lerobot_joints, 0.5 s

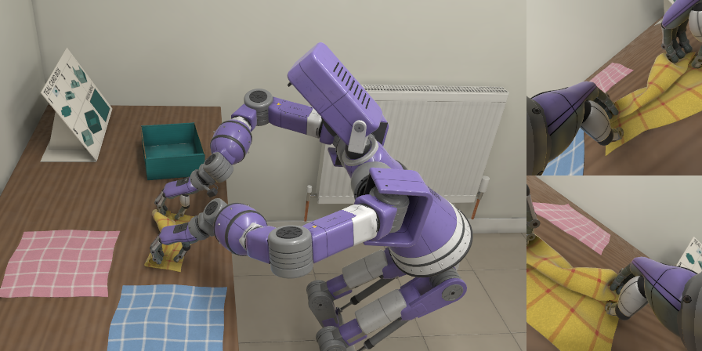R joints 131 36 -108 103 39 -67 91, 639 -110 18, 19 -2 -98, 97 -11 19, 27, tips 15 29 123, 21 70 125, 4 71 125, -12 69 122. L joints 131 38 -109 103 40 -53 79, 636 83 18, 20 -4 -98, -96 17 -20, 27, tips 16 -28 123, 21 -70 125, 4 -70 125, -12 -70 122. Torso joints 267. Base. Camera 551 1277 1051, -11 -84 -54, -99 10 6
{"right_j1.pos": 130.6, "right_j2.pos": 35.8, "right_j3.pos": -107.9, "right_j4.pos": 103.1, "right_j5.pos": 39.4, "right_j6.pos": -67.0, "right_j7.pos": 91.3, "right_grip.pos": 28, "right_thumb_x.pos": 15.3, "right_thumb_y.pos": 28.6, "right_thumb_z.pos": 123.4, "right_index_x.pos": 21.0, "right_index_y.pos": 70.3, "right_index_z.pos": 125.2, "right_middle_x.pos": 3.9, "right_middle_y.pos": 70.5, "right_middle_z.pos": 125.2, "right_ring_x.pos": -12.4, "right_ring_y.pos": 68.9, "right_ring_z.pos": 121.7, "left_j1.pos": 130.9, "left_j2.pos": 37.7, "left_j3.pos": -108.5, "left_j4.pos": 103.4, "left_j5.pos": 40.3, "left_j6.pos": -53.3, "left_j7.pos": 78.5, "left_grip.pos": 28, "left_thumb_x.pos": 15.8, "left_thumb_y.pos": -28.0, "left_thumb_z.pos": 123.0, "left_index_x.pos": 21.1, "left_index_y.pos": -70.1, "left_index_z.pos": 125.2, "left_middle_x.pos": 4.0, "left_middle_y.pos": -69.9, "left_middle_z.pos": 125.1, "left_ring_x.pos": -12.3, "left_ring_y.pos": -69.9, "left_ring_z.pos": 121.8, "t1.pos": 267.1, "forward.pos": 0.0, "left.pos": 0.0, "turn_left.pos": 0.0}

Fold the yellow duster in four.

{"right_j1.pos": 130.5, "right_j2.pos": 34.2, "right_j3.pos": -107.2, "right_j4.pos": 98.5, "right_j5.pos": 45.1, "right_j6.pos": -66.2, "right_j7.pos": 87.7, "right_grip.pos": 100, "right_thumb_x.pos": 19.5, "right_thumb_y.pos": -35.2, "right_thumb_z.pos": 112.2, "right_index_x.pos": 21.1, "right_index_y.pos": 103.8, "right_index_z.pos": 125.0, "right_middle_x.pos": 3.9, "right_middle_y.pos": 104.1, "right_middle_z.pos": 125.5, "right_ring_x.pos": -12.4, "right_ring_y.pos": 103.2, "right_ring_z.pos": 121.3, "left_j1.pos": 131.6, "left_j2.pos": 35.4, "left_j3.pos": -108.9, "left_j4.pos": 98.8, "left_j5.pos": 47.7, "left_j6.pos": -52.1, "left_j7.pos": 73.2, "left_grip.pos": 100, "left_thumb_x.pos": 18.9, "left_thumb_y.pos": 34.2, "left_thumb_z.pos": 112.8, "left_index_x.pos": 21.1, "left_index_y.pos": -101.5, "left_index_z.pos": 125.4, "left_middle_x.pos": 3.9, "left_middle_y.pos": -104.0, "left_middle_z.pos": 125.2, "left_ring_x.pos": -12.4, "left_ring_y.pos": -102.8, "left_ring_z.pos": 122.1, "t1.pos": 266.7, "forward.pos": -0.1, "left.pos": -0.1, "turn_left.pos": 0.0}
